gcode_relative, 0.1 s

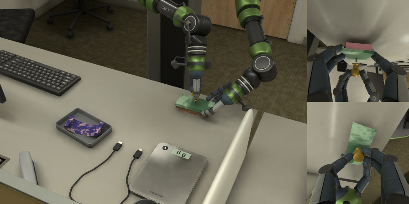R 491 60 82, -2 4 -100, -100 4 2, 21, tips 0 -19 146, 12 18 146, -12 19 146. L 511 106 35, -29 -63 -72, 91 -42 0, 60, tips 0 39 145, 12 -40 147, -12 -37 146. Base. Camera 1580 -72 907, -78 -1 -62, -1 100 0

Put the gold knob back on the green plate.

T1 G91 G1 X-0.4 Y0.1 Z-0.6 A-0.5 B-0.2 C0.0 S6.3
T2 G91 G1 X0.0 Y0.0 Z0.0 A0.0 B0.0 C0.0 S45.1
